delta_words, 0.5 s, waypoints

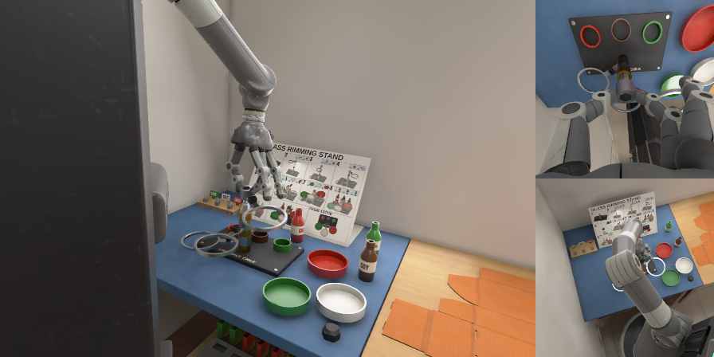R -45 287 874, -6 99 -16, 80 -5 -60, 24, tips 0 -23 175, 30 97 176, 0 24 177, -30 95 176. Base. Camera 499, 1 29 96, 100 -5 0

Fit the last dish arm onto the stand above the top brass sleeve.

R down 21 away 1 tipnear 9 ccw 1 tipleft 5 close 15t500525489i500500500m500459479r500500500 B501500500
